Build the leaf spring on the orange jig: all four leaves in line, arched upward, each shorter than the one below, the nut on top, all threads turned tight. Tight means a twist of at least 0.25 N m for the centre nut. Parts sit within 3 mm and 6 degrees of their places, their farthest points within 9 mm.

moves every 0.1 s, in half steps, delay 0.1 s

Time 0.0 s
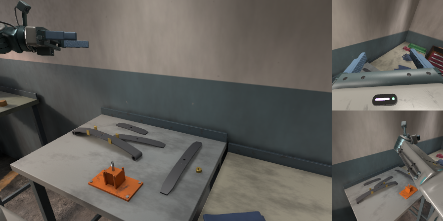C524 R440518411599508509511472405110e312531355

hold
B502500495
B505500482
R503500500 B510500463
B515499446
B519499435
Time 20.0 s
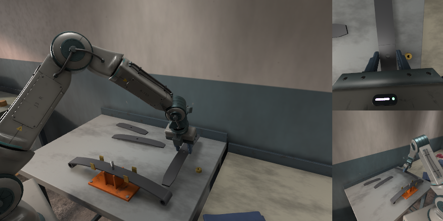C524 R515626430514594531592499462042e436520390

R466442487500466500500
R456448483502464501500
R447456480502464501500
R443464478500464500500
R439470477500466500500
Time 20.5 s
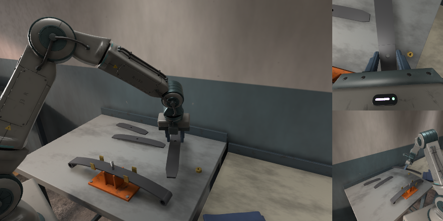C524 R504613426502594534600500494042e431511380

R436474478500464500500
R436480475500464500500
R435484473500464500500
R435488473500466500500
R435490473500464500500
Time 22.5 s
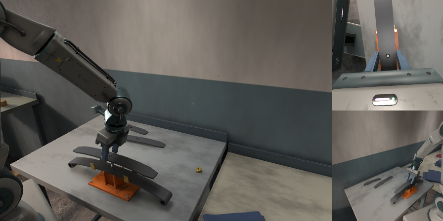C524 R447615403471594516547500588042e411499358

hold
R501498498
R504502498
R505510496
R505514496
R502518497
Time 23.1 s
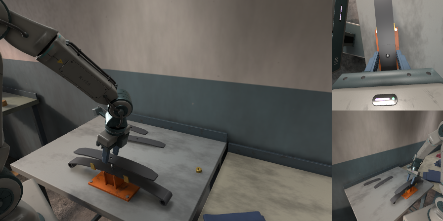C524 R448617403471594516547500588042e413499359

R501520498
R500526500
R500528500
R500524500
R501518498
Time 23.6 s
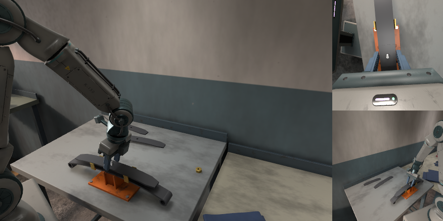C524 R448625403471594516547500588042e417501364

R501510498
R500504500
R500500500
hold
hold
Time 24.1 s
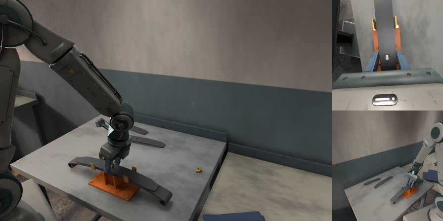C524 R448627403470594516547500588042e419502366

R500500500500498500522
hold
hold
hold
hold
R501492498
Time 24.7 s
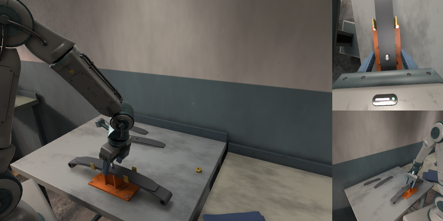C524 R448627403470594516547500588064e419502366

R500482500
R502466508
R504454521
R510448541500498500500
R514452562
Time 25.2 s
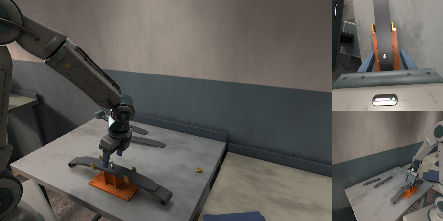C524 R449618407470594516546500589064e415500363

R520468587500496500500
R524488600500496500500
R525504606500496500500e525532575
R524512608500496500500
R524520608500494500500
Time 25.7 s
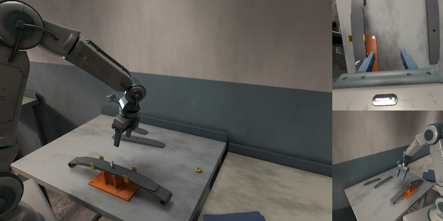C524 R455615433469594514543500590064e420507378

R525526606
R523530605501496498500
R522534604501496498500
R519538600503496499500
R518542595502496501500
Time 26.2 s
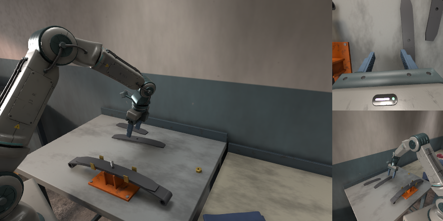C524 R461623461469594513539500592064e428522398

R513542580
R509538563501498498500
R506528541
R502518520
R500508507
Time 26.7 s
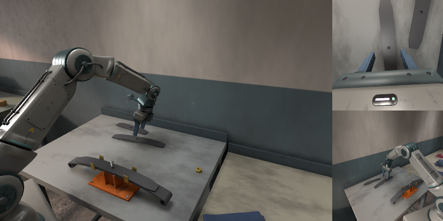C524 R463632475469594512537500593064e432534408

hold
hold
hold
R497506501
R495516501
R490530505
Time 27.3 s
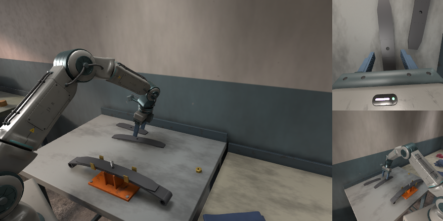C524 R462633476469594513537500593064e432535409

R487540506
R485540505
R489534503
R493520503
R497510501500500500460
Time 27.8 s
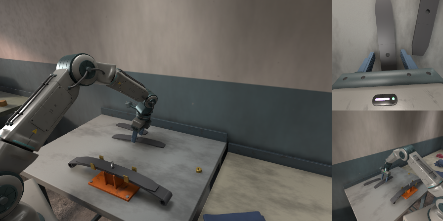C524 R459642477469594512537500593064e432539411

R500504500500500500460
R500502500500500500460
R500502500500500500490
R500502500500500500490
R500502500500500500490
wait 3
R500494500
R499482497
R499460490
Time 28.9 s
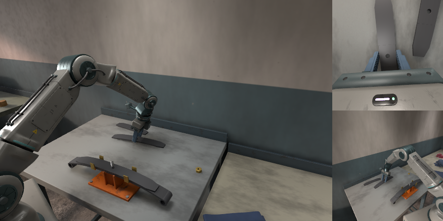C524 R459642477469594512537500593042e432538411

R496438479502502501500
R494422459
R491418441500504500500
R488426423500504500500
R486438410500504500500
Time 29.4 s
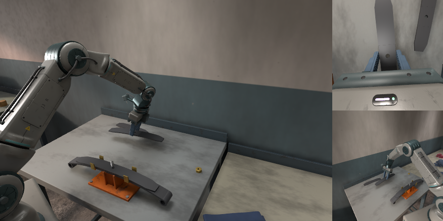C524 R458626467469594514539500592042e427523399

R485450400499504502500
R483458396499504502500
R482468394
R481474391500504500500
R483478389500504500500
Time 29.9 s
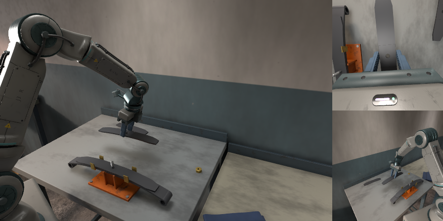C524 R453615441469594515542500591042e419507379

R483482389500504500500
R484490390499504502500
R484496395499504502500
R486502410
R488508427500502500500
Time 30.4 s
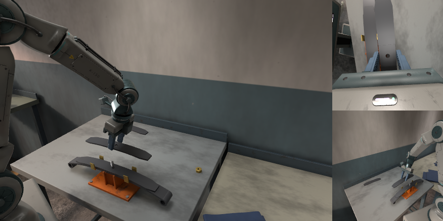C524 R449613412470594516546500589042e413499361

R494508452
R496506472
R500502488
hold
hold
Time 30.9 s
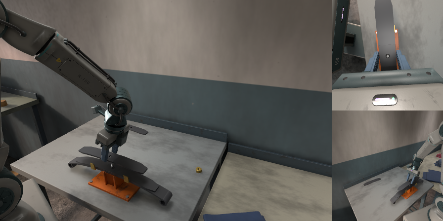C524 R447615403470594516547500589042e412499358

hold
R501502498
R504508498500502500500
R504514498
R504518498
R501524498
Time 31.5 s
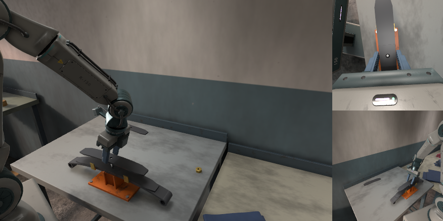C524 R448617403470594516547500588042e413499360

R501528498
R500530500
R500526500
R501516498
R501508498
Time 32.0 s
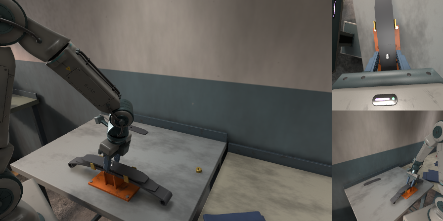C524 R448625403470594516547500588042e417501365

hold
hold
R500498500
hold
R500502500500500500522
hold
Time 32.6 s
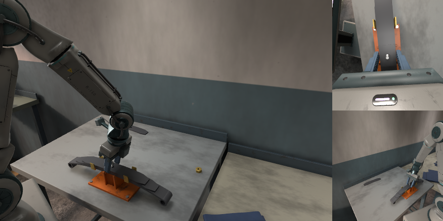C524 R448626403470594516547500588063e418502365

hold
hold
R500498500
R500492500
R500484500
R500470504
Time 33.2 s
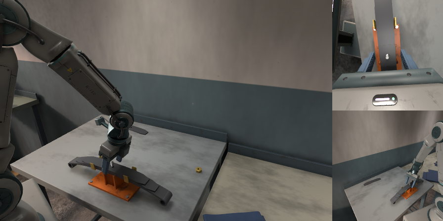C524 R448624403470594516547500588064e417501364

R500460512
R500458531500502500500
R501464552
R503478576
R504492594501502503500
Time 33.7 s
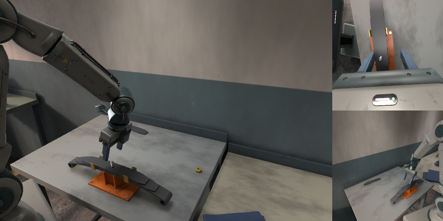C524 R448615413471594516548500588064e414500364

R504502605
R505506608502504501500e513528568
R504510610e512530570
R504512610
R505514608500502500500
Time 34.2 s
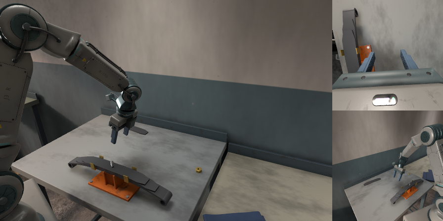C524 R450617442470594517550500587064e418508382

R505516608502504501500
R503516607
R503518607503504499500
R503518607
R503520607
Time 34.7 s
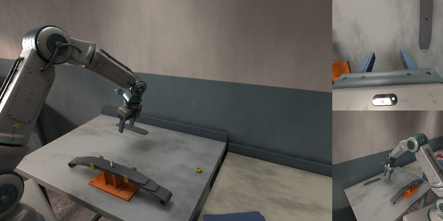C524 R451622470470594518552500585064e422521400

R503522607502502501500
R502524606502504501500
R501528603
R500530598501504498500
R498532581
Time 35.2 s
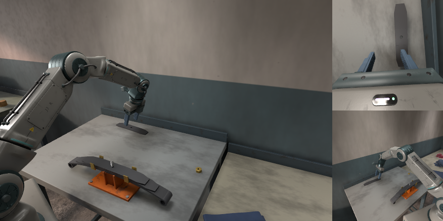C524 R451629498470593519554501584064e426542417

R498528562
R499520541
R500512523
R499506509502502501500
hold
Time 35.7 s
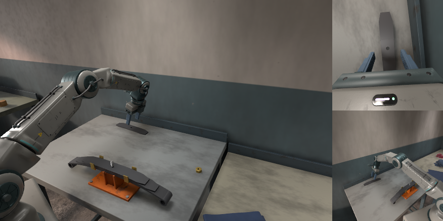C524 R450634508470593520555500583064e427554422

hold
hold
R497506501
R493516503
R490530505
R488538509
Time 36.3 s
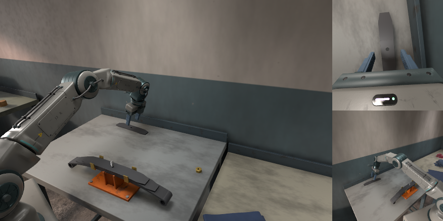C524 R449636509470593520556500583064e427555423

R488540509
R489532507
R493520503
R497508501500500500460
R500504500500500500460
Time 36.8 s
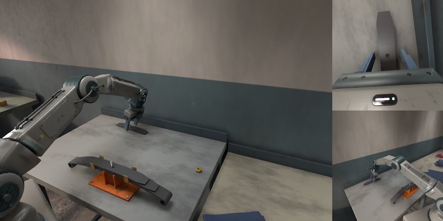C524 R447644510470593520556500583064e426559425

R500502500500500500460
R500502500500500500490
R500502500500500500490
R500502500500500500490
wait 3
R500494500
R499484497
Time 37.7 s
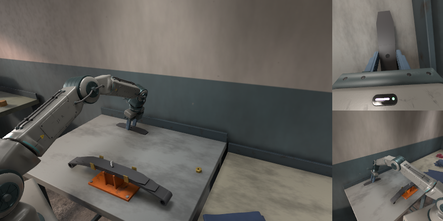C524 R447644510470593520556500583042e426559425

R499464490
R500444477501498498500
R502430457
R501426440500498500500
R501432421
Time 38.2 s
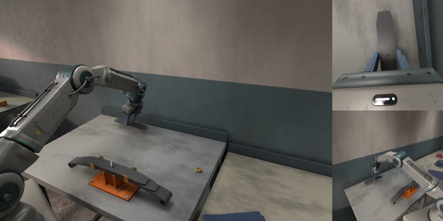C524 R447631502470593520554500584042e424544418

R501442409499496502500
R502452403
R501460398e484424437
R501468393500498500500e483430436
R501472393500496500500
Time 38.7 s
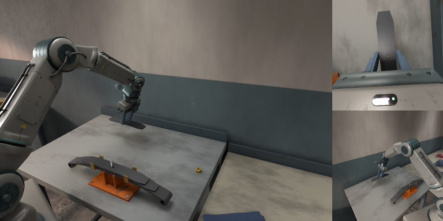C524 R447619477469593519553500585042e420522402

R504476393
R502478392499498502500
R499480392499496502500
R500484391
R502488392
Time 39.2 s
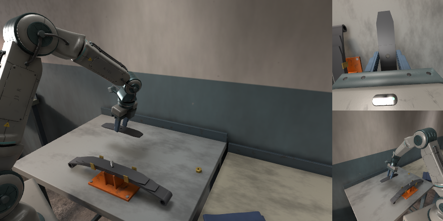C524 R447614448469593518550500587042e417508383

R503488390500498500500
R503490390500496500500
R502494392
R501498393
R501502398497498501500
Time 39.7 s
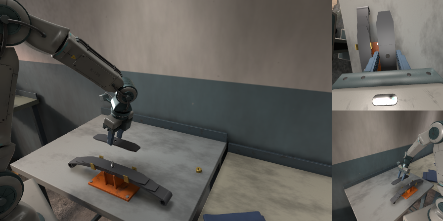C524 R447612420468593518549499587042e413501366

R501506412
R503508429500498500500
R502508454500498500500
R502506473
R502502489
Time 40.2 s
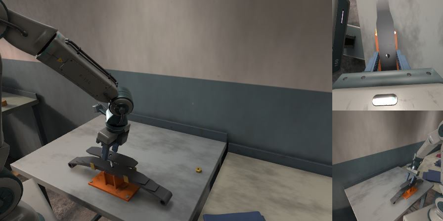C524 R447614404468593517547500588042e412499359

hold
hold
hold
R501502498
R504508498
R504514498
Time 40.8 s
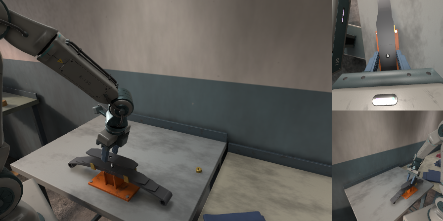C524 R447615403468593517547500588042e413499359

R504518498
R503522499
R501524498
R500524500
R500522500
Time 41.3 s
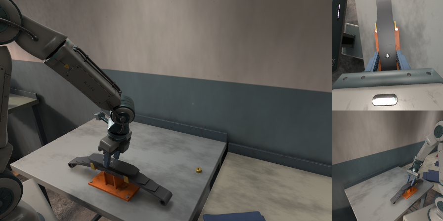C524 R448622403468593517547500588042e416501364

R500514500
R500506500
R500500500
hold
hold
R500502500502500501522
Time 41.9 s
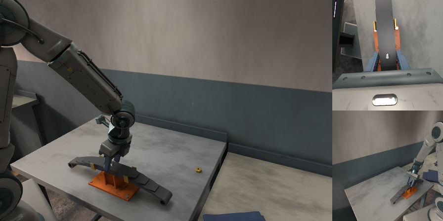C524 R448624403468593517547500588042e417501365

hold
R500500500500500500500
hold
R500496500
R503488499500498500500
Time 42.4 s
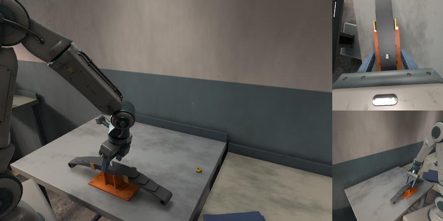C524 R448624403468593517547500588064e417501365

R512474500499494497500
R528462503499486495500
R551458508500480493481
R576464513500472488500
R596476515501466487500
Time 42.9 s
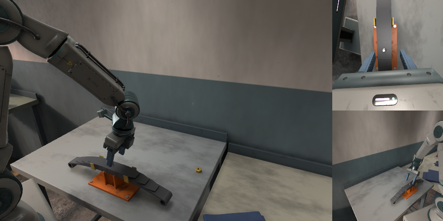C524 R456616404471595514536498593045e417501364

R606492517499464486500
R613506519499466486500
R613514521499466486500
R613518521499464486500
R613524521500464484500
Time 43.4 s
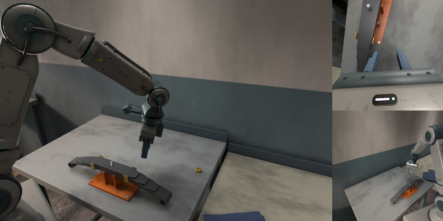C524 R485616409480598505504496600045e432510376

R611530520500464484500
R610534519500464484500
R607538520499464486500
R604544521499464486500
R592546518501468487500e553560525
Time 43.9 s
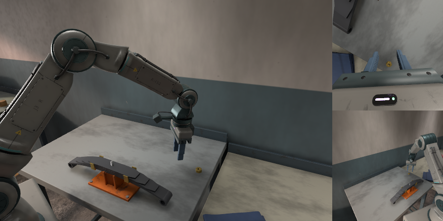C524 R514624414491600500471498596045e449525384

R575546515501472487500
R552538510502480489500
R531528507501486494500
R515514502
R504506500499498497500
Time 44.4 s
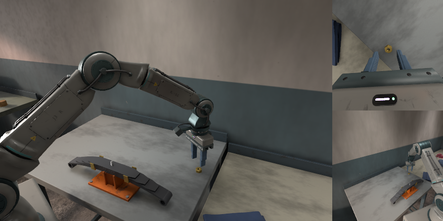C524 R529634417499600500452500588045e457535387

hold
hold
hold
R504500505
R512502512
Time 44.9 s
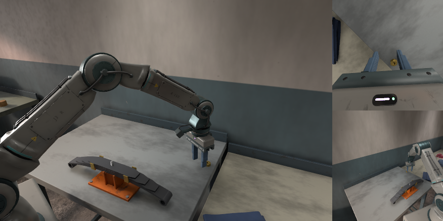C524 R529635417500600499452501588045e457535387

R522506522500498500500
R531510530
R535516535
R534524532
R527528525500498500500
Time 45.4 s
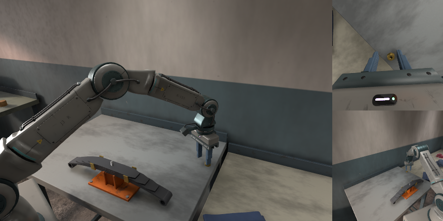C524 R536637424500600499451501587045e463546391

R517530517
R508528510
R503524502
R500514500
R500508500500500500460
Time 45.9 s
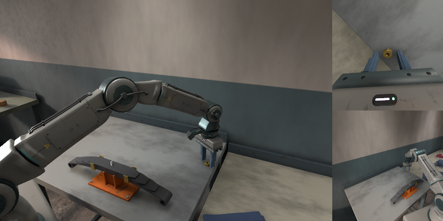C524 R540645427500600499450501587045e466552392

R500502500500500500460
R500502500500500500460
R500500500501500498490
R500500500501500498490
R500500500500500500490
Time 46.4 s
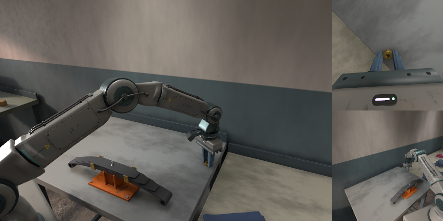C524 R540645427501600500450501587025e466552392

hold
hold
hold
R500494500500498500500
R498482499500496500500
R490462497500490500500
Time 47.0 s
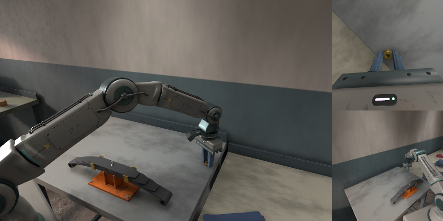C524 R540644427501600499450501586025e465552392

R483448494500484500500
R467436492500474500500
R452432487499468502500
R439434482499464502500
R429444478499464502500
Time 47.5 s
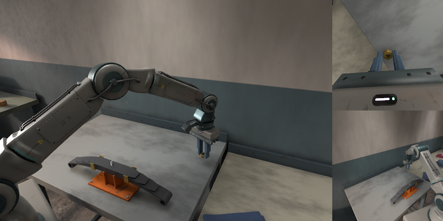C524 R531629425501600500433501574025e457535387

R420454478500464500500
R416460477500464500500
R414466476499462502500
R412472475499462502500
R412476475499464502500
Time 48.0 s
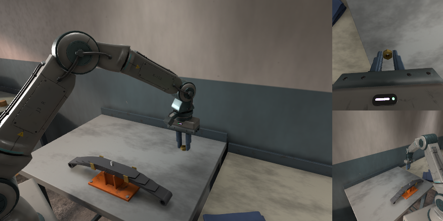C524 R510618419501600500412501547025e441516378

R410478474499464502500
R410482474499462502500
R410484474499462502500
R408486475499464502500
R408490475500464500500
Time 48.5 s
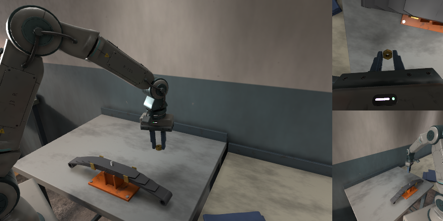C524 R486613412501600500401501514025e426504367

R408492475500462500500
R409494473499462502500
R409498476499464502500
R414502476499464502500
R422506479499468502500
